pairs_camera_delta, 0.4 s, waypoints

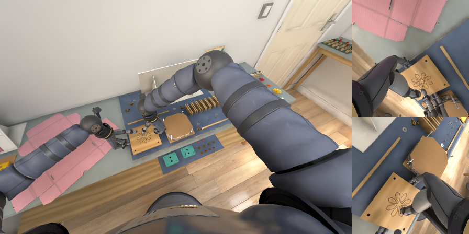R -134 81 715, -46 67 58, 80 2 60, 80, tips 15 -1 124, 24 94 126, 6 94 126, -10 40 66, -22 39 59. L -236 107 677, 75 10 66, 54 -67 -51, 80, tips 15 1 125, 24 -94 126, 7 -95 126, -10 -40 66, -21 -39 59. Base. Head -8 53. Camera 678, 0 -60 -80

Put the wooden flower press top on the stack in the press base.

R: position x=-9 y=+3 z=-2 rotation rx=+0.0 ry=+0.0 rz=+0.1 grip=-11 thumb thumb_x=+0 thumb_y=+0 thumb_z=+0 index index_x=+0 index_y=+0 index_z=+0 middle middle_x=+0 middle_y=-1 middle_z=+0 ring ring_x=+0 ring_y=+0 ring_z=+0 little little_x=+1 little_y=-1 little_z=+0 | L: position x=+8 y=-2 z=+5 rotation rx=+0.0 ry=-0.1 rz=+0.0 grip=-1 middle middle_x=+0 middle_y=+0 middle_z=+0 ring ring_x=+0 ring_y=+0 ring_z=+0 little little_x=+0 little_y=+0 little_z=-1 | head pan=+0.2 tilt=+0.0
